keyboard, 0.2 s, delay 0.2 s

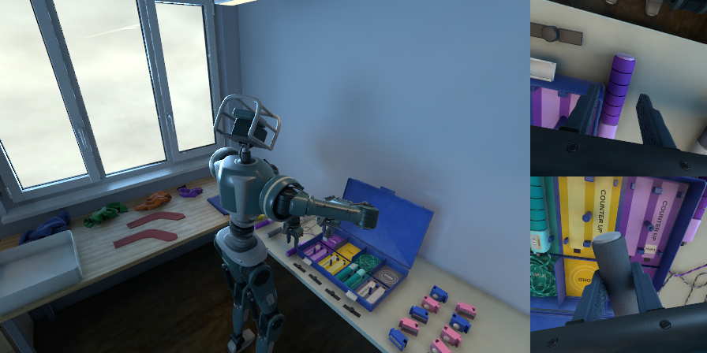R 321 899 1144, 6 99 10, -87 0 50, 30. L 138 985 1175, -1 100 0, -62 -1 78, 45. Base. Camera 1064, -1 44 90, 100 1 0

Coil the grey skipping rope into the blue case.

R> x30 L> a1 f17
